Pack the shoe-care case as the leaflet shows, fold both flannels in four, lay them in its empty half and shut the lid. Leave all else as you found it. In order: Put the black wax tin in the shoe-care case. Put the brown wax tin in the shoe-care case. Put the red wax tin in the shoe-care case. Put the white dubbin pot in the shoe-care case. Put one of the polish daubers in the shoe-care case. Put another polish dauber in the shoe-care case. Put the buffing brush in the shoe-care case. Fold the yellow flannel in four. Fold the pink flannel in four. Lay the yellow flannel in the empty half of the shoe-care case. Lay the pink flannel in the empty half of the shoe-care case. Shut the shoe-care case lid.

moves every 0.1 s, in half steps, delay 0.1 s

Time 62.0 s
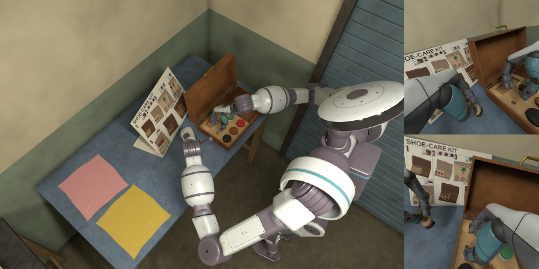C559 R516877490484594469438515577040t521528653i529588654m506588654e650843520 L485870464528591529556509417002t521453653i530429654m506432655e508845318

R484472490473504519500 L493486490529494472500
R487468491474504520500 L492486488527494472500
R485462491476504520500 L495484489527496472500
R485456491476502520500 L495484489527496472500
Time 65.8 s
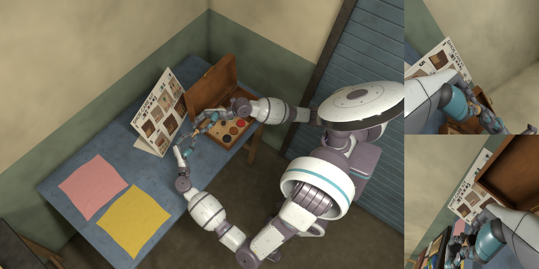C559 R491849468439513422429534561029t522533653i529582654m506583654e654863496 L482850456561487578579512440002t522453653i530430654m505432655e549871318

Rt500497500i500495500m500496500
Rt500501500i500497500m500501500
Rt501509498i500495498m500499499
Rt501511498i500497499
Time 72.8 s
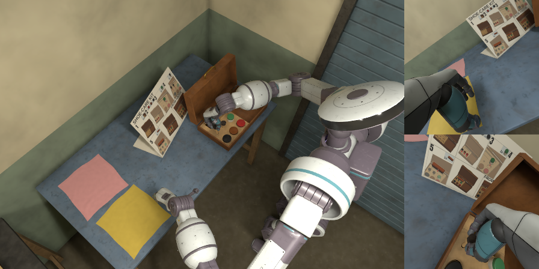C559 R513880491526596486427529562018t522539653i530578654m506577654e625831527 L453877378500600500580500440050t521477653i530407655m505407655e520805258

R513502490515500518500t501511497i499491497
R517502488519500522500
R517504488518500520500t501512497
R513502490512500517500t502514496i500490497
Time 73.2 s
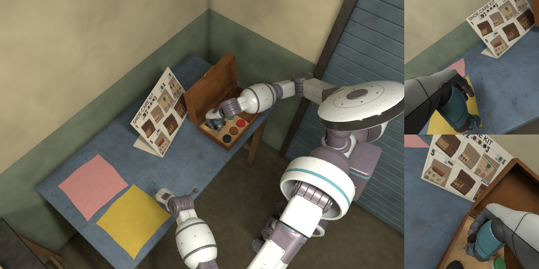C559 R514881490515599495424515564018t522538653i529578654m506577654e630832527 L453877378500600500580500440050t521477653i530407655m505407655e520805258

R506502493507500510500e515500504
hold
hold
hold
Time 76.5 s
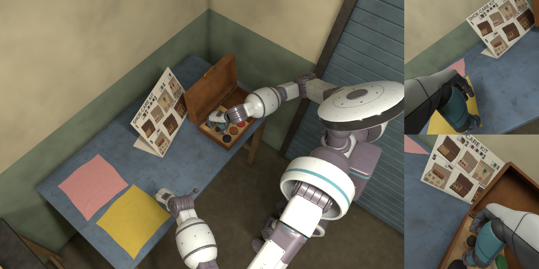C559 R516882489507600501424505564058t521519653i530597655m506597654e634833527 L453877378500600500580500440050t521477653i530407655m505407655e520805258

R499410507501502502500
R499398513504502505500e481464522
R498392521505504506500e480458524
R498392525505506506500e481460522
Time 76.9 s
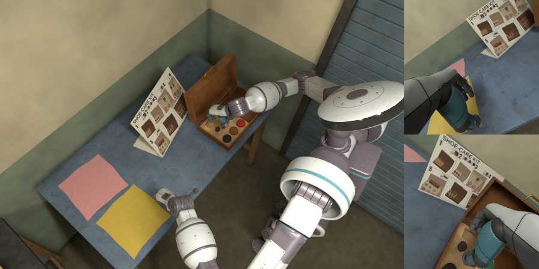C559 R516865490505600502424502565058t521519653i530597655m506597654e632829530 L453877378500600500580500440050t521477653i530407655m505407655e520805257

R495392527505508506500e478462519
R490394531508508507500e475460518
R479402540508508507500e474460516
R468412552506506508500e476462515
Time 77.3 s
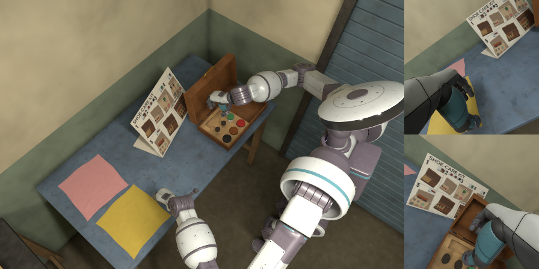C559 R514845495500600505427496568058t521519653i530597655m506597654e628820535 L453877378500600500580500440050t521477653i530407655m505407655e520805258

R456426564503502512500e488466517
R446440570500496515500e501470517
R439450578498490521500e516476515
R433460581496484521500e523484512
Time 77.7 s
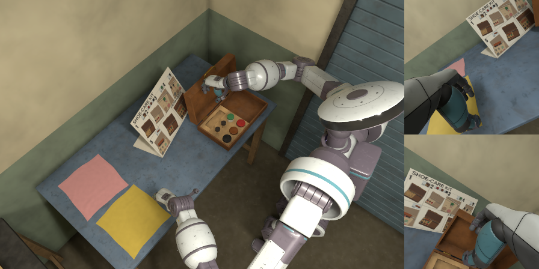C559 R505826509492599509429488570058t521519653i530597655m506597654e625813538 L453877378500600500580500440050t521477653i530407655m505407655e520805258

R432474582495482522500e519490509
R428480583495484522500e511494506
R425488582496486520500e503498503
R425490582496486520500e493498499
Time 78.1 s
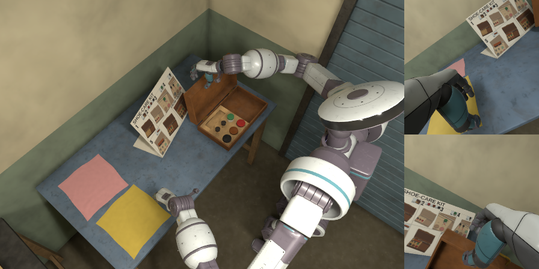C559 R490820525478597504424480562058t521519653i530597655m506597654e627810540 L453877378500600500580500440050t521477653i530407655m505407655e520805258

R429494585496486521500e493500499
R433498590495486522500
R443502596496484524500
R454508602496484524500
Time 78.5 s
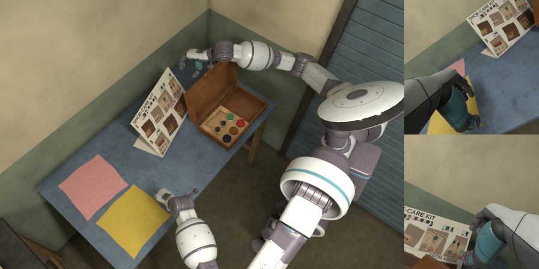C559 R475818543466594497421473555058t521519653i530597655m506597654e625809540 L453877378500600500580500440050t521477653i530407655m505407655e520805258

R470518608492486517500
R484526610492492506500
R502534607490498493500
R519542601491502484500e481470506
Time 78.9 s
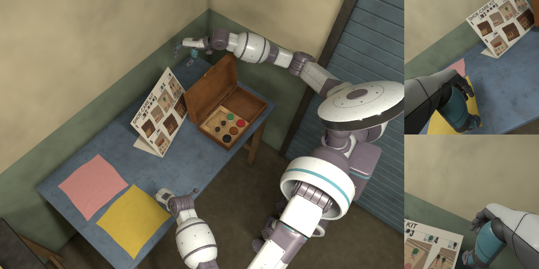C559 R468820565457590489419467549058t521519653i530597655m506597654e623807540 L453877378500600500580500440050t521477653i530407655m505407655e520805257

R536544594491502480500e489470509
R549546590493502479500
R559554581493504479500
R561548578493504479500
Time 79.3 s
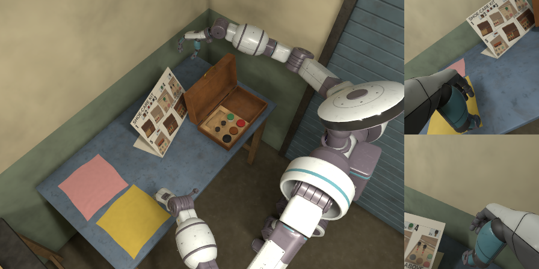C559 R475830584469594482416482551058t521519653i530597655m506597654e620802541 L453877378500600500580500440050t521477653i530407655m505407655e520805258

R561548576493504479500
R559556572492504477500
R557564568490504474500
R555566567488502474500
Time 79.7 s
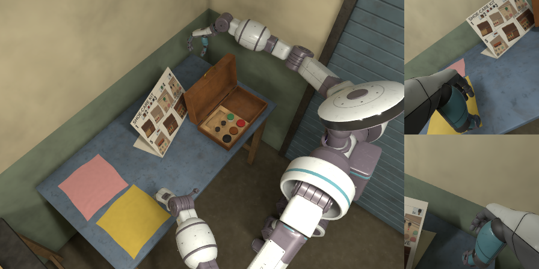C559 R487839598481596478416496554058t521519653i530597655m506597654e618799542 L453877378500600500580500440050t521477653i530407655m505407655e520805258

R554574561492502486500
R553584553495502498500
R551594545496504506500
R542592534495504509500
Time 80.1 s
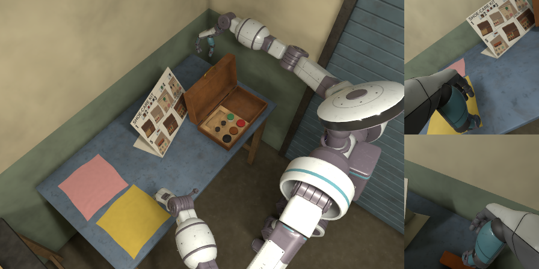C559 R499854611493595470417511555058t521519653i530597655m506597654e611799540 L453877378500600500580500440050t521477653i530407655m505407655e520805258

R531586521495502509500
R516568510497502508500
R505540502
R503514501
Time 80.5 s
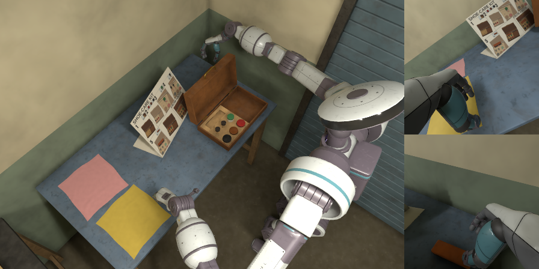C559 R508874617486593466417508556058t521519653i530597655m506597654e609804537 L453877378500600500580500440050t521477653i530407655m505407655e520805257

hold
hold
hold
hold
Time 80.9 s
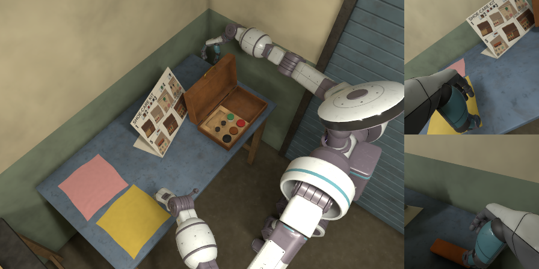C559 R508875617486593467418507556058t521519653i530597655m506597654e609805537 L453877378500600500580500440050t521477653i530407655m505407655e520805257

R498500501
hold
hold
hold
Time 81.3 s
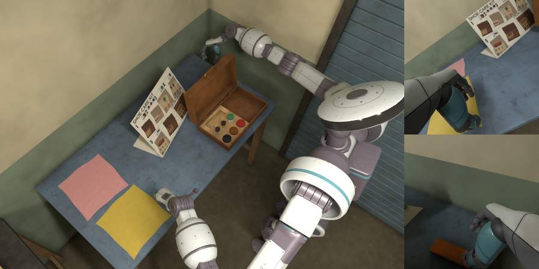C559 R508875617486593467418507556058t521519653i530597655m506597654e609805537 L453877378500600500580500440050t521477653i530407655m505407655e520805258

R503518492499500498500t500499500i500501500m500501500e509504500
R507538481498502496500e517516499
R512554477498502496500
R511552480498502496500
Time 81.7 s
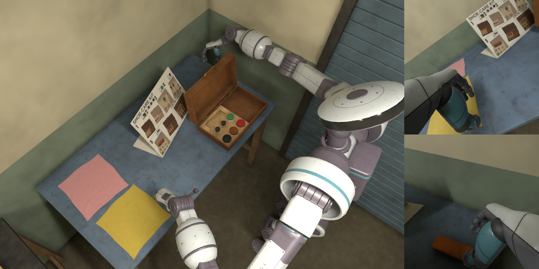C559 R509881615487593466418509557059t521518653i530598655m506598654e610806537 L453877378500600500580500440050t521477653i530407655m505407655e520805258

R508546483500502500500
R504540489503502503500
R505534496504500505500
R503530497503500503500
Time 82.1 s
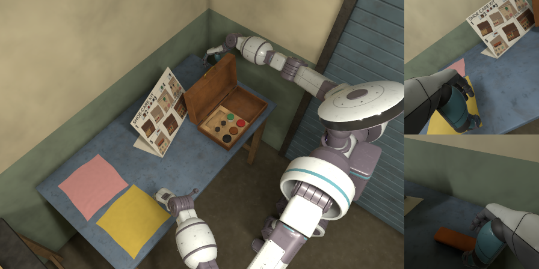C559 R510890612487594467419508558059t521518653i530598655m506598654e614812535 L453877378500600500580500440050t521477653i530407655m505407655e520805258

R502520499
R502510499501500502500
hold
hold
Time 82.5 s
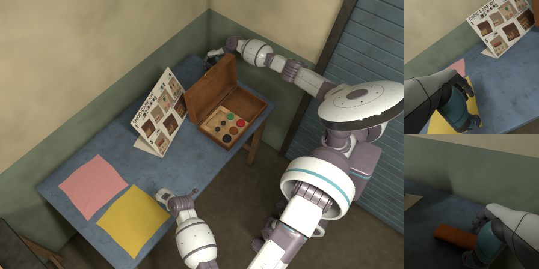C559 R510893611485594468418506558059t521518653i530598655m506598654e614814534 L453877378500600500580500440050t521477653i530407655m505407655e520805258

hold
hold
R500504500t500504500i500496500m500497500
R500508500t500505500i500495500m500495500
R499508498t500505500i500495500
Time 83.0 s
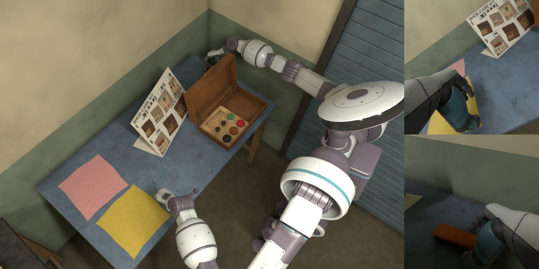C559 R511894611485594468418506558056t521520653i530596655m506597654e614814534 L453877378500600500580500440050t521477653i530407655m505407655e520805258

Rt500504500i500495500m500495500
Rt500504500i500495500m500495500
R501500502t500504500i500494500m500495500
Rt500504500i500494500m500495500
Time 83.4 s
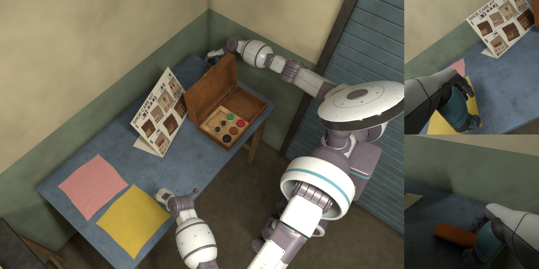C559 R511895611485594468418506558045t521525653i530590655m506590654e614815534 L453877378500600500580500440050t521477653i530407655m505407655e520805258

Rt500504500i500494500m500495500
Rt500504500i500494500m500495500
Rt500501500i500499500m500501500
Rt500507499i500496499m500499500
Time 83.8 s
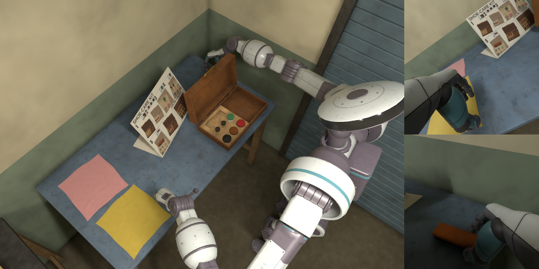C559 R511895612485594468418506558038t521527654i530585655m506586655e614815534 L453877378500600500580500440050t521477653i530407655m505407655e520805258

Rt501515497i500492498m500497499
Rt501519496i500488497m500494498
hold
Rt502518496i500486497m500493498
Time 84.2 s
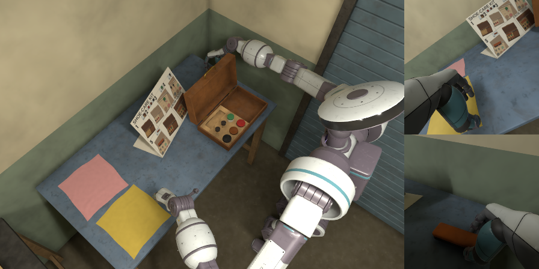C559 R511895611485594468418506558036t521529653i530584655m506586654e614815534 L453877378500600500580500440050t521477653i530407655m505407655e520805258

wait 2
R492478506t502519496
R484456514
R479438516
R480436514
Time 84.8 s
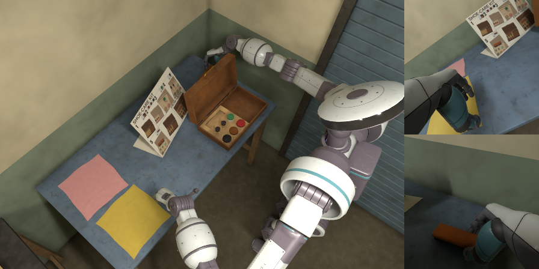C559 R510892612485594468418506558036t521528653i530584655m506585654e612812534 L453877378500600500580500440050t521477653i530407655m505407655e520805257

R478428510503496501500
R475414509505494502500
R476406506508494503500e511466519
R476400506509492505500e514464520
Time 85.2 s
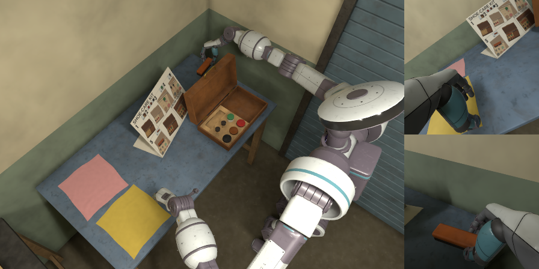C559 R504875615485594470417505556036t521528653i530584655m506585654e610806537 L453877378500600500580500440050t521477653i530407655m505407655e520805258

R478398501507492506500
R476400496506492504500
R477398493506492504500
R477396488505492506500
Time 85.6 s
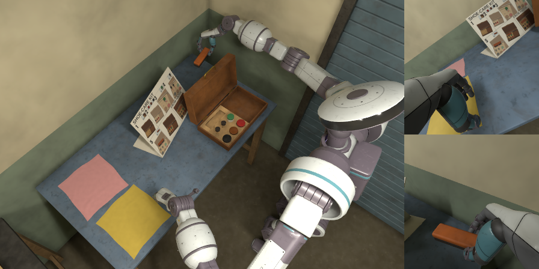C559 R499855616484595475414499552036t521528653i530584655m506585654e613799540 L453877378500600500580500440050t521477653i530407655m505407655e520805258

R480400485506494508500
R481400482504496509500
R482400480504496509500e515472513
R480402476504494509500e512470512
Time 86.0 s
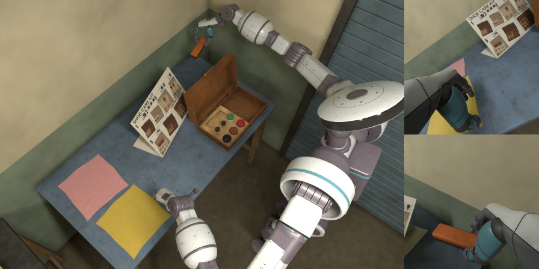C559 R494833613480595478412492548036t521528653i530584655m506585654e616794543 L453877378500600500580500440050t521477653i530407655m505407655e520805258

R480400476504494509500
R482406475501496508500
R486424478501496508500
R489444485
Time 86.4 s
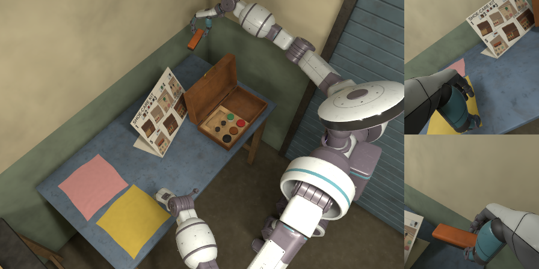C559 R490813609475595480411486544036t521528653i530584655m506585654e617789545 L453877378500600500580500440050t521477653i530407655m505407655e520805258

R495474494501498502500
hold
R500500500
hold
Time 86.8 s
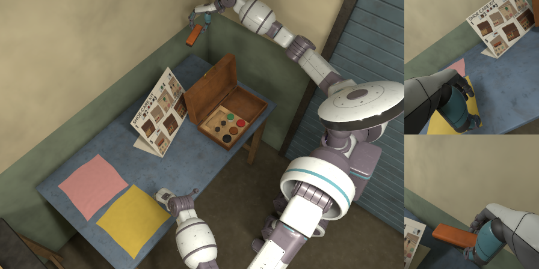C559 R489805607473594481411483543036t521528653i530584655m506585654e617787545 L453877378500600500580500440050t521477653i530407655m505407655e520805258

hold
hold
hold
B500502499
B500506498
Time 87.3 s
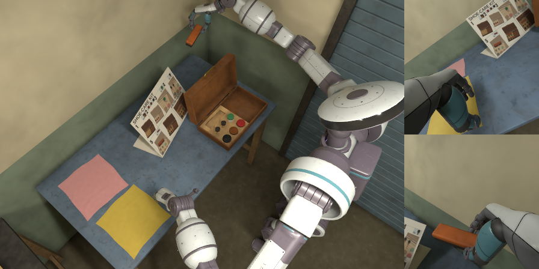C559 R489805607473594481411483543036t521528653i530584655m506585654e617787545 L453877378500600500580500440050t521477653i530407655m505407655e520805258

B500510496
B500513495
B500517494
B501520494
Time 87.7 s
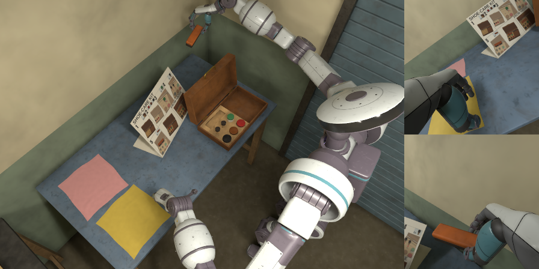C559 R489805605473594481412483544036t521528653i530584655m506585654e617787542 L451877377500600500580500440050t521477653i530407655m505407655e517805256

B501522492
B501525491
B500528490
B500530490
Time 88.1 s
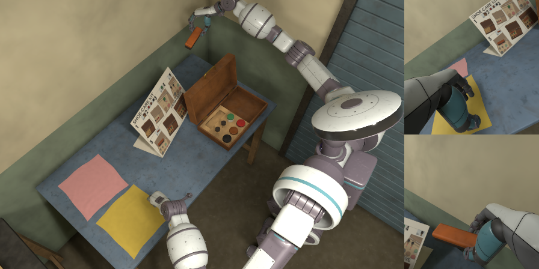C559 R488805601472594482413483546036t521528653i530584655m506585654e615787535 L445877373500600500578500438050t521477653i530407655m505407655e509805251

B501532489
B501534488
B501536487
B501538487
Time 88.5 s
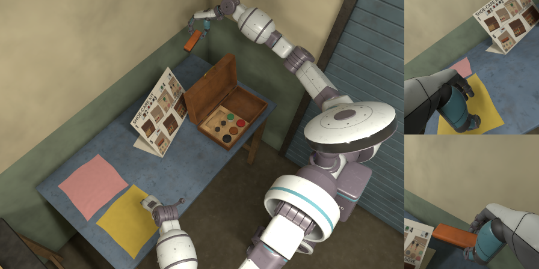C559 R487805594472594483414483548036t521528653i530584655m506585654e612787525 L437877368500600500576500435050t521477653i530407655m505407655e497805244

B501539487
Rt503519496i499487496 B501540486
B501540486
B501541485
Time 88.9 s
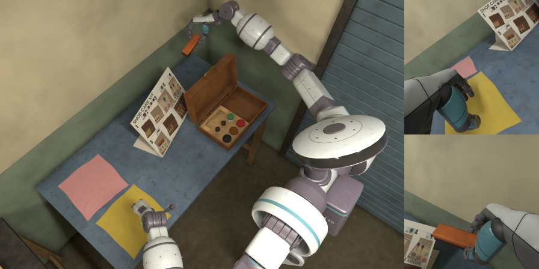C559 R486805586471594484416483552036t521528653i530584655m506585654e607787512 L427877362500600500574500432050t521477653i530407655m505407655e481805236

B501541486
B501541486
B501540486
B501539486
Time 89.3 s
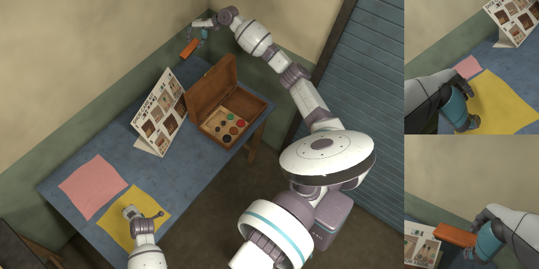C559 R484805578470594485418483555036t522528653i529584655m506585654e602787499 L416877356500600500571500429050t521477653i530407655m505407655e465805228

B501538486
B501537487
B501536487
B500534488
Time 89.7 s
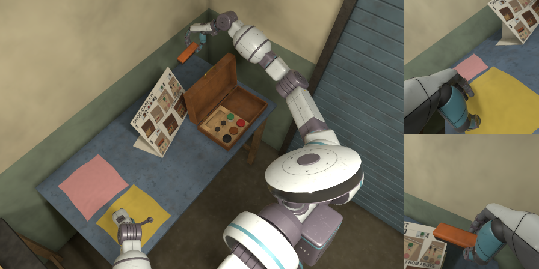C559 R482805570470594486421483558036t522528653i529584655m506585654e597787486 L405877352500600500568500427050t521477653i530407655m505407655e449805221

B500532489
B501530490
B501527491
B500524491
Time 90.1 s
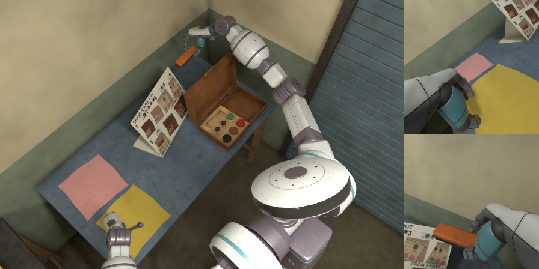C559 R480805563469594487423483561036t522528653i529584655m506585654e593787476 L396877348500600500566500424050t521477653i530407655m505407655e436805216

B500521492
B500519493
B500516495
B500512496
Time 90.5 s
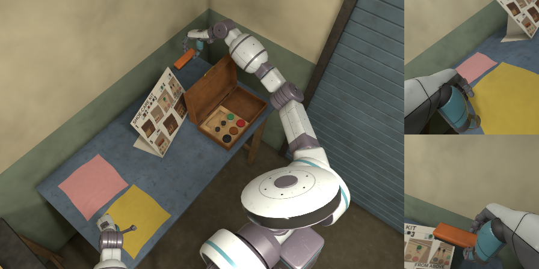C559 R479805559469594488424483563036t522528653i529584655m506585654e590787469 L390877346500600500564500423050t521477653i530407655m505407655e426805213

B501509497
B501506498
hold
Rt501519496
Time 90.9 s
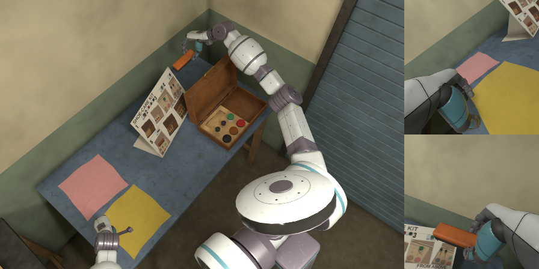C559 R478805557469594488425483563036t522528653i529584655m506585654e588787466 L387877345500600500563500422050t521477653i530407655m505407655e422805211

hold
hold
hold
hold
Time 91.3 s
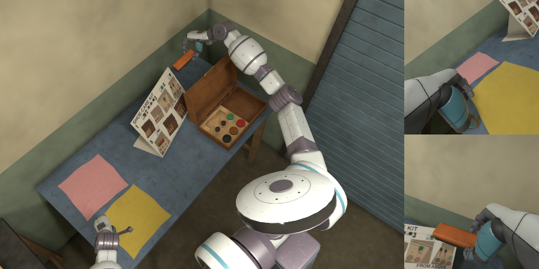C559 R479805557469594488425483563036t521528653i529584655m506585654e588787466 L387877345500600500563500422050t521477653i530407655m505407655e422805211

R519498478494500496500
R542496452488502492500
R565494435482502489500
R574500427479502488500
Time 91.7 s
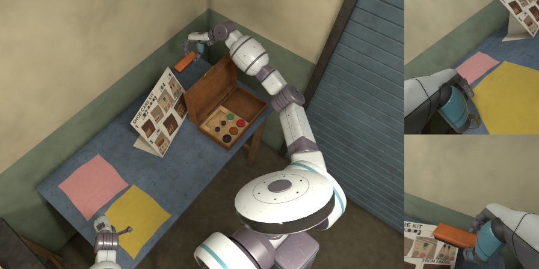C559 R482805553471595485425488565036t521528653i529584655m506585654e593787466 L386877345500600500563500422050t521477653i530407655m505407655e422805211

R578506425481502487500
R578516425482502489500e593502487
R579522427e605504479
R583530432e612506471
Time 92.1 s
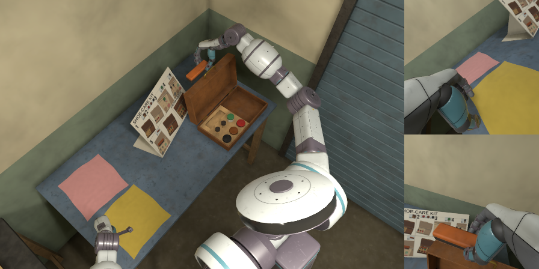C559 R498806537479594474426502567036t521528653i529584655m506585654e611789464 L387877345500600500563500422050t521477653i530407655m505407655e422805211

R585540435e611506465
R581550441e608500462
R572566450
R558582458
